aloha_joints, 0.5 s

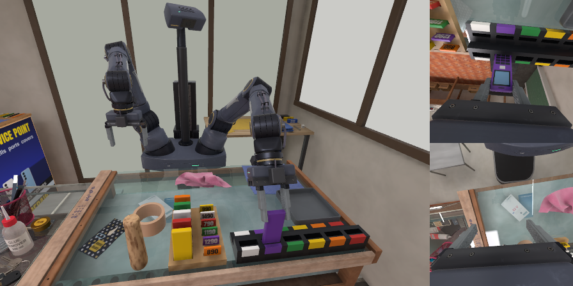R joints -51 10 -39 103 -14 74 17, 387 -182 1101, 0 0 -100, 0 100 0, 110. L joints 8 48 19 55 -45 49 18, 741 265 1054, 57 3 -82, -6 100 0, 45. Torso joints 530. Base. Camera 1100 83 1405, -91 8 -40, 8 100 2
[0.148, 0.835, 0.329, 0.961, -0.779, 0.849, 0.318, 0.41, -0.895, 0.179, -0.673, 1.792, -0.239, 1.297, 0.300, 1.00, 0.530, 0.000, 0.000, 0.000]

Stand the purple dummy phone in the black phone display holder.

[0.155, 0.842, 0.318, 0.990, -0.787, 0.804, 0.337, 0.37, -0.895, 0.180, -0.673, 1.792, -0.239, 1.297, 0.299, 1.00, 0.530, 0.000, 0.000, 0.000]
